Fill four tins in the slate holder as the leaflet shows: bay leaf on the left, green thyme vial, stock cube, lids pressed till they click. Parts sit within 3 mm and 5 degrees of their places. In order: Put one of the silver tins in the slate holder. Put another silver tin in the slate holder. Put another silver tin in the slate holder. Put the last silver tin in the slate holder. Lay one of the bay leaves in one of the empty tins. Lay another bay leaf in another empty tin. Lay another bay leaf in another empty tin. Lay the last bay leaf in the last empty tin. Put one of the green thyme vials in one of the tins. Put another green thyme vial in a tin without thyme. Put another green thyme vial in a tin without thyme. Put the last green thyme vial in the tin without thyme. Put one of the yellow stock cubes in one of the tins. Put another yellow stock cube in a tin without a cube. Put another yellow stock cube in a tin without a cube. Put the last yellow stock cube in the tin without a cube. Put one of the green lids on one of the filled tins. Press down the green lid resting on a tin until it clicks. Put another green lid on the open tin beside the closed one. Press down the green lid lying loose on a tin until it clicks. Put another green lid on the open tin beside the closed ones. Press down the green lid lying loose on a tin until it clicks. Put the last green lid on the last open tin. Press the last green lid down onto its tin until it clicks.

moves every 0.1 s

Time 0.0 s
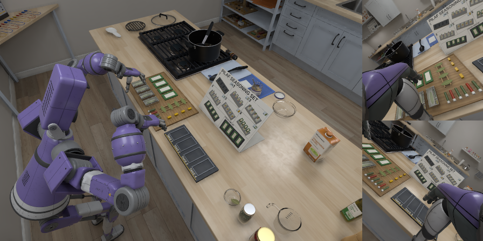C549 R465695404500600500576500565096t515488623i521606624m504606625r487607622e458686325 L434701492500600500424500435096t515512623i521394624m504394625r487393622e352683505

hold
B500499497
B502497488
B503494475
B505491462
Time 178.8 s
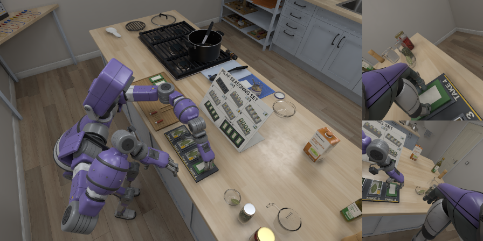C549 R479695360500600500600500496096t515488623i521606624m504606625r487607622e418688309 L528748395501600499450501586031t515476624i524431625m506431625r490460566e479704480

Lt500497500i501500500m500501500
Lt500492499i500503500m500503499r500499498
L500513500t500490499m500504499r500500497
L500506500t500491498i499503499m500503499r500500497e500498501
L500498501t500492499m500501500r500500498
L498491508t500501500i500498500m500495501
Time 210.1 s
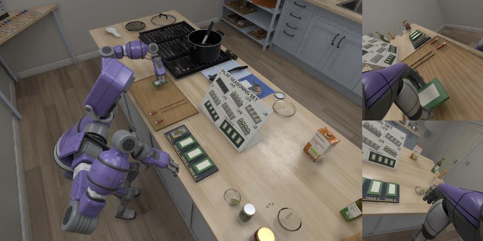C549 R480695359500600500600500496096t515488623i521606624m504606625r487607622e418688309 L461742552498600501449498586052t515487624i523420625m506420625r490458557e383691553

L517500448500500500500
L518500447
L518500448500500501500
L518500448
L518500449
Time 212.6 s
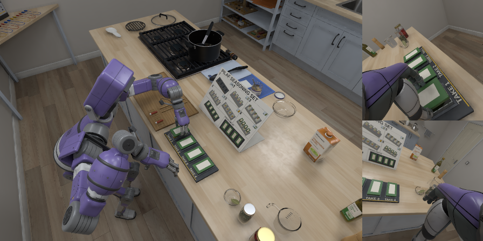C549 R480695359500600500600500496096t515488623i521606624m504606625r487607622e418688309 L497745449494600503450494586052t515487624i523420625m506420625r490458556e457724529

L499508500502501500500
L499509500
L499507500
L497504501
L495502502
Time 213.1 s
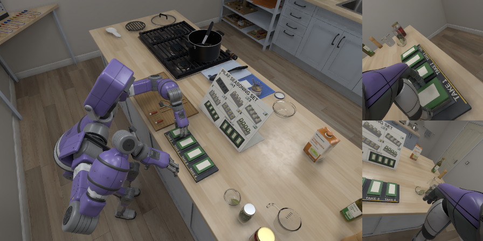C549 R480695359500600500600500496096t515488623i521606624m504606625r487607622e418688309 L496748449494600505450493586052t515487624i523420625m506420625r490458556e457725530

L495503502498500497500
L496505502496501494500
L499503501497501494500
L501501500t501480497i500509499m500510498r500499499
Lt500493500i500503500m500504500r500499500
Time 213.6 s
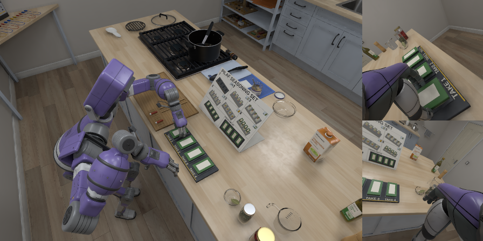C549 R480695360500600500600500496096t515488623i521606624m504606625r487607622e418688309 L495750450501600501451499587052t515487624i524420625m506420625r490457556e453727533

L501500500t500501500i500499500m500499500r500501500
Lt500501500m500499500r500501501
Lt500501500i500498500m500498500
Lt500502500i500498500m500498500
Lt500505500i500495500m500495500r500500501
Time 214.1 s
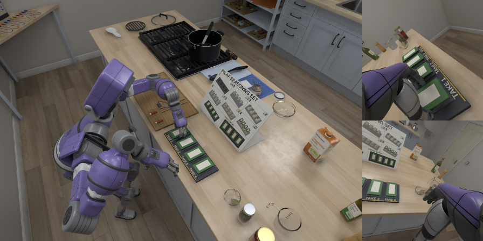C549 R480695359500600500600500496096t515488623i521606624m504606625r487607622e418688309 L496750450500600501451499587057t514490625i524417625m506417626r490458557e453727533

Lt500504500i500496500m500497500r500501505
Lt500502500i500498500r500502506
Lr500501506
Lt501499500r500500504
L500497500r500500503
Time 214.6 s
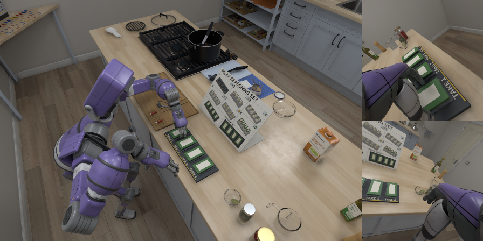C549 R480695359500600500600500496096t515488623i521606624m504606625r487607622e418688309 L496750450500600501451499587064t515493624i524414625m506414626r490460564e453727533

L500494500t500498500i500503500m500503500
L501493500499499501500t500492500i500509500m500509500
L501494499499498501500t500488500i500512500m500512500
Lt500489500i500512500m500512500
Lt500491500i500505500m500506500
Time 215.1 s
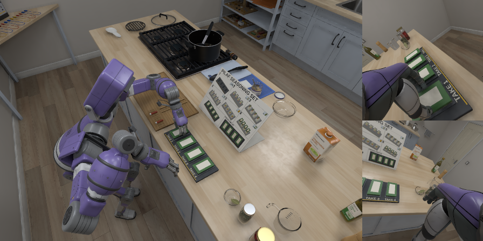C549 R480695359500600500600500496096t515488623i521606624m504606625r487607622e418688309 L496747449500600500449500586038t515481625i524428625m506428626r490460566e454726532

Lt500497500i500504500m500503500
Lt500497500
Lt500495499i500504500m500504499
L500502501t500498500i500501500m500502500
L500504501499500499500m500499500
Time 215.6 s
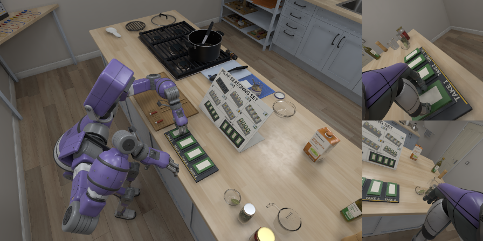C549 R480695359500600500600500496096t515488623i521606624m504606625r487607622e418688309 L496747450500600500449500586029t515475624i524431625m506432625r490460566e454726532

L499506501i500499500m500498500
L499508500
L500512500t500501500
L500515500
hold
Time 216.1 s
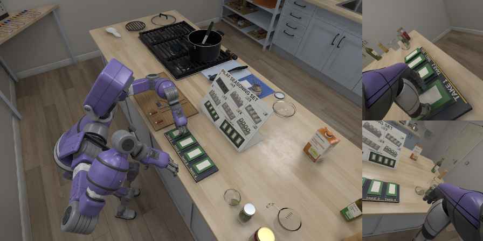C549 R479695359500600500600500496096t515488623i521606624m504606625r487607622e418688309 L496748450501600499449501586031t515476624i524431625m506430625r490460566e453727533

L500515500i500499500
hold
Lt500498500i500501500m500501500
L500513501t501493499i500503500m500504499r500500498
L500506501t501486497i499506499m500506498r500500497
L500497500t502485497i499507499m500506498
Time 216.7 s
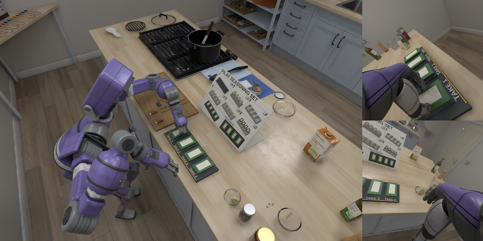C549 R480695359500600500600500496096t515488623i521606624m504606625r487607622e418688309 L496748450501600500449501586026t515473623i524431625m506434624r490460564e453727533

L500487500t501495499i500502499m500498500
L500477500t499516503i501488501m500486502r500500502
L499467501500500500500t499527503i501480501m500480502r500500503
L499461503t499522502i500484501m500484501
L496459511
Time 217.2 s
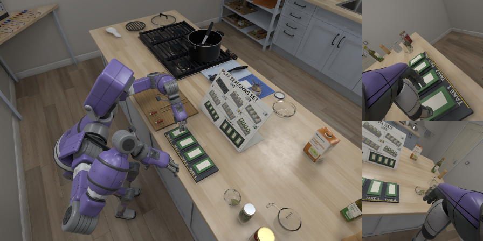C549 R480695359500600500600500496096t515488623i521606624m504606625r487607622e418688309 L496735450500600500449500586055t515487625i524418625m506417625r490460566e456721532

L492463521
L489475529e484484519
L487486532
L489495527
L493499518
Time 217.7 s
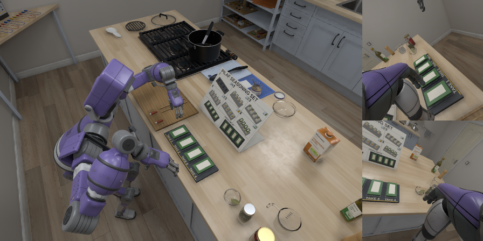C549 R480695360500600500600500496096t515488623i521606624m504606625r487607622e418688309 L490723463501600499449501586062t515491625i524415626m506415625r490460566e448714540

L497501509
hold
hold
hold
hold
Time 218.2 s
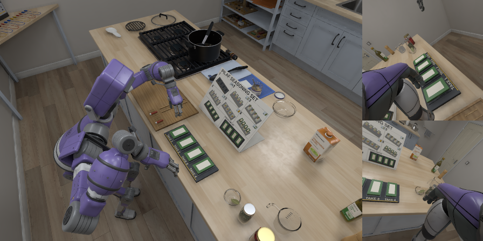C549 R480695359500600500600500496096t515488623i521606624m504606625r487607622e418688309 L489724466500600500449501586062t515491625i524415626m506415625r490460566e446714542

hold
hold
hold
hold
hold
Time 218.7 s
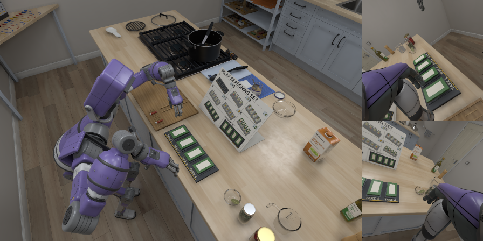C549 R480695359500600500600500496096t515488623i521606624m504606625r487607622e418688309 L489724466500600500449500586062t515491625i524415626m506415625r490460566e446714542

done
